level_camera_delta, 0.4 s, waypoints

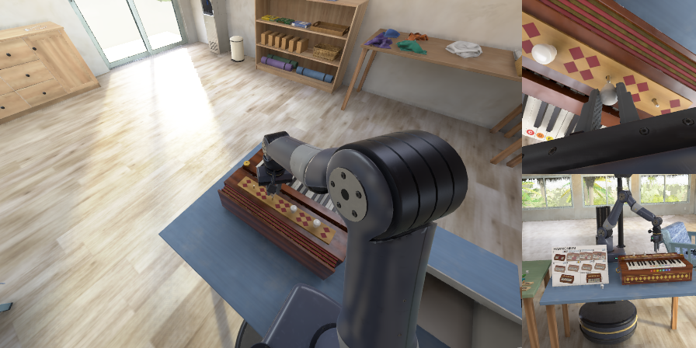R 45 576 384, 0 100 0, -99 0 -14, 22. Base. Camera 775, 0 78 63, 100 0 0

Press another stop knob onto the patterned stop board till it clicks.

R501508494500500500478 B500500500
